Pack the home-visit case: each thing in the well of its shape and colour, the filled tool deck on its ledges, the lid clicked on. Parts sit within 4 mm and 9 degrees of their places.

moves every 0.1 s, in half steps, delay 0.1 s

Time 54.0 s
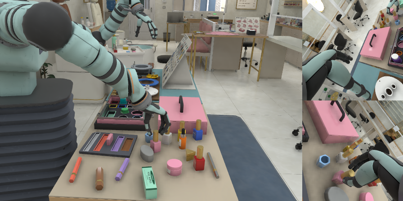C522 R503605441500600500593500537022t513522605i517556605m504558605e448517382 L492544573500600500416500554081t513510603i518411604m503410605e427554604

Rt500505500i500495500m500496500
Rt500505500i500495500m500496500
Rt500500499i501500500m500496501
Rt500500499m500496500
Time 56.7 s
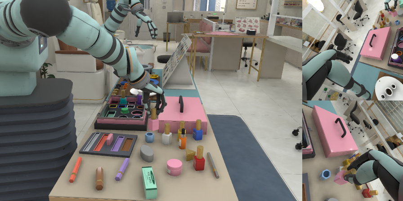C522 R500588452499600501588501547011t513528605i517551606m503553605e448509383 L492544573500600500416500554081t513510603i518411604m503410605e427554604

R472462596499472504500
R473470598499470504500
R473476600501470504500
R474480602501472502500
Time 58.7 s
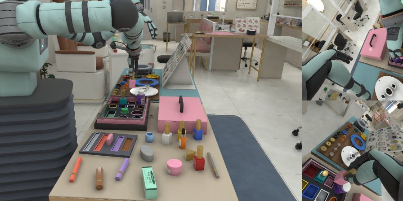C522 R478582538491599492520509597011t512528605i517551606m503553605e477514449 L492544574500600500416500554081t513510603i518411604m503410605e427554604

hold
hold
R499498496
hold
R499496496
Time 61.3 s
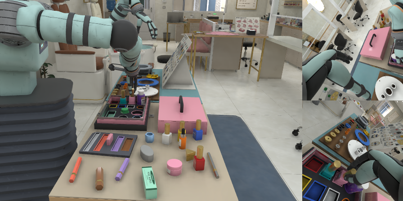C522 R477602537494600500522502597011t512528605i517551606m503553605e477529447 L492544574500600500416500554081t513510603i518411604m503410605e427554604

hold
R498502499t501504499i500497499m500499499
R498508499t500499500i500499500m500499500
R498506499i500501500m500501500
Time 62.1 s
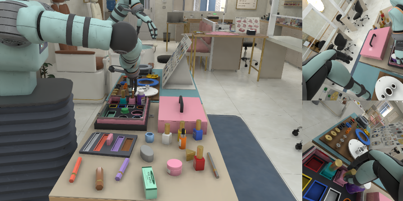C522 R477604537494600500522502597016t512526605i518553606m503555605e477530447 L492544574500600500416500554081t513510603i518411604m503410605e427554604

R499468496t500490499i500510499m500510500
R506456484500502500500i500508500m500507501
R513450465m500502500
R527460438499504498500e501460441
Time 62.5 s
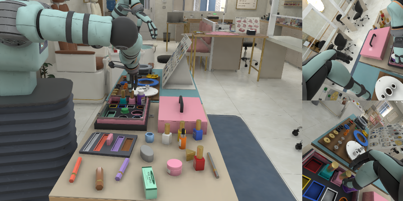C522 R478598536494600500523502597034t512517604i518562605m503565605e477526445 L492544574500600500416500554081t513510603i518411604m503410605e427554604

R537476414499506498500e497470426
R542488402500506500500e491480419
R545496399500508500500
R545500399499508498500
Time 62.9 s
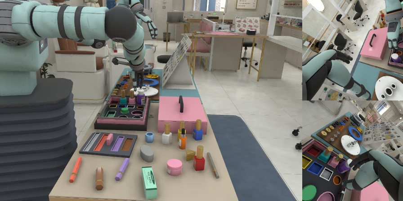C522 R486592519495600500527501596036t512515604i518564606m503564605e476519429 L492544574500600500416500554081t513510603i518411604m503410605e427554604

R543500400499508498500
R544498401498508501500
R544498401498506501500
R544496401499506498500
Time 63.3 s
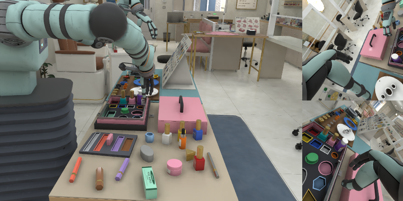C522 R496593497496600501533501594036t512515604i518564606m503564605e471517412 L492544573500600500416500554081t513510603i518411604m503410605e427554604

R546498401499508498500
R546498401499508498500
R544498401499508498500
R544498401498506499500
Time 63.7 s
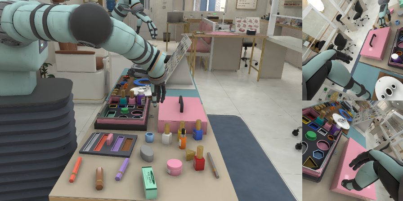C522 R507593475497600501538500592036t512515604i518564606m503564605e463518398 L492544573500600500416500554081t513510603i518411604m503410605e427554604

R544496403498506499500
R544496403499508498500e481508477
R544498401499508498500e484508482
R544498401499508498500
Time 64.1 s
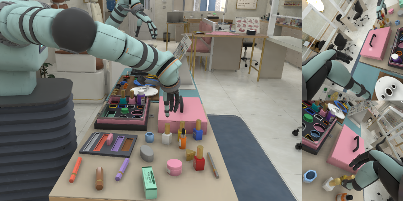C522 R517592453498600501543500590036t512515604i518564606m503564605e457520390 L492544573500600500416500554081t513510603i518411604m503410605e427554604

R544496403499508498500
R545498405499508498500
R542498408499506498500
R535504421498506499500
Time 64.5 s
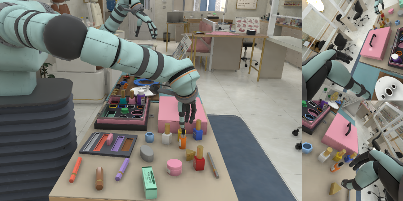C522 R528593431499600501548500588036t512515604i518564606m503564605e454523387 L492544573500600500416500554081t513510603i518411604m503410605e427554604

R529510437498506499500e510534514
R519514459e508540514
R508518479498502499500e505534511
R502510493
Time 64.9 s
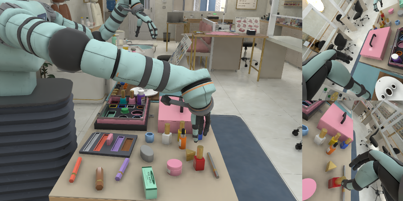C522 R534595417499600501551500586036t512515604i518564606m503564605e456530389 L492544573500600500416500554081t513510603i518411604m503410605e427554604

R498502501
hold
hold
hold
hold
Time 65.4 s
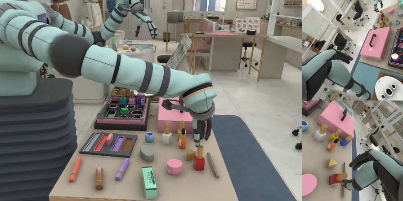C522 R535597416500600500551500586036t512515604i518564606m503564605e456532390 L492544573500600500416500554081t513510603i518411604m503410605e427554604

R497494503
R497494505
hold
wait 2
R496508501t501505501i500494500m500496501
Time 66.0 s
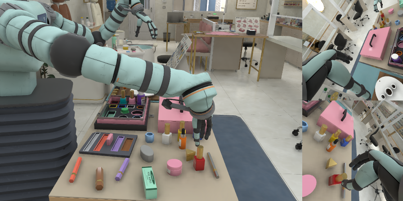C522 R535597416500600500551500586036t512515604i518564606m503564605e456532390 L492544573500600500416500554081t513510603i518411604m503410605e427554604

R496522501500498500500
R498528501i500494500m500495500
R498528501t500505500i500494500m500494500
R498524501499500498500t500506500i500494500m500494500
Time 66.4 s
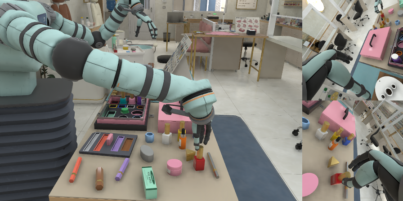C522 R535601416500600500551500586027t513519605i518558606m503560606e456535391 L492544573500600500416500554081t513510603i518411604m503410605e427554604

R497516503t500506500i500494500m500494500e500524508
R496506501t500505500i500494500m500494500
Rt500506500i500494500m500494500
Rt500501500i500496500m500494500
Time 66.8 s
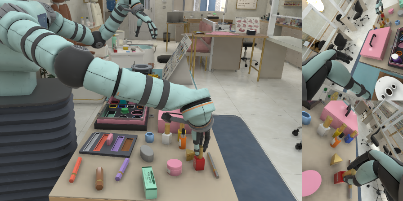C522 R535606416500600500551500586015t513525605i518551606m503553606e456539392 L492544573500600500416500554081t513510603i518411604m503410605e427554604

Rt500503499i500497499m500498499
Rt500508498i500495498
Rt501513496i500493497m500498498
Rt501515495i499492497m500496498
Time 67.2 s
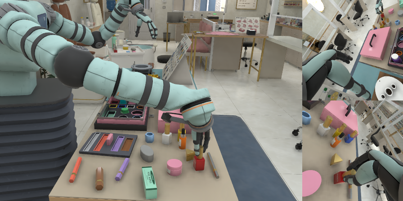C522 R535606416500600500551500586012t513525605i518549606m503551606e456539392 L492544573500600500416500554081t513510603i518411604m503410605e427554604

hold
Rt501512496i499492497m501495498
Rt501508498i500494498m501496499
hold
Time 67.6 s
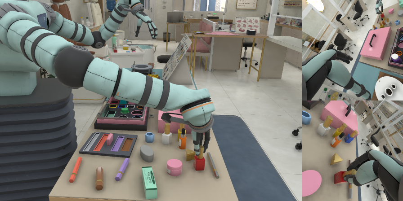C522 R535606416500600500551500586010t513527605i518549606m503551605e456539392 L492544573500600500416500554081t513510603i518411604m503410605e427554604

Rt501509498i499496499
Ri499496499
hold
hold
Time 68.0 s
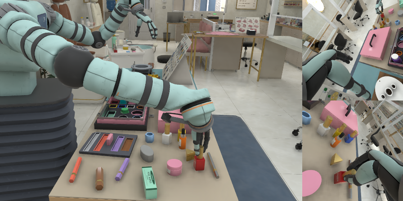C522 R535606416500600500551500586011t513526605i518549606m503551606e456539392 L492544573500600500416500554081t513510603i518411604m503410605e427554604

Rt500509497m500496498
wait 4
R496478501t501509497
R495458504
R488442516
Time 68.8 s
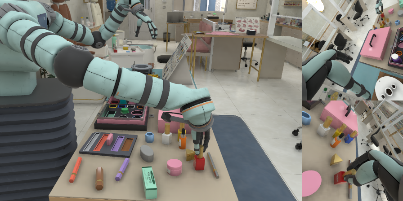C522 R535604416500600500551500586011t513527604i518549606m503551606e456538391 L492544573500600500416500554081t513510603i518411604m503410605e427554604

R479432533500502500500t500509497
R464430555
R453436572499502502500t499509497
R445448583499502502500
